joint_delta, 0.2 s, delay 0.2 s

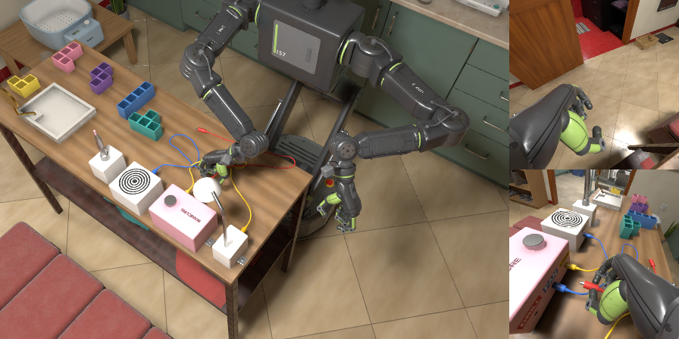R joints 91 -3 -111 74 -109 102 0, 536 -19 67, 42 2 -91, -6 -100 -5, 2, tips 18 34 106, 19 58 108, 7 45 63, -10 43 56, -22 42 51. L joints 92 70 -94 117 -127 88 -39, 499 369 151, 44 -23 -87, -16 -97 17, 21, tips 17 -22 106, 17 -72 107, 7 -43 75, -10 -40 66, -22 -39 59. Torso joints 381. Base. Camera 1119 494 1277, -48 -29 -83, -55 83 3

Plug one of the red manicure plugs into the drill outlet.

R499495500495500501501498t500504498i500495498m500499501r500500500l501500501 L499504500498500495497501t500501501i500499500m500500500r500500500l501500500 B500509500
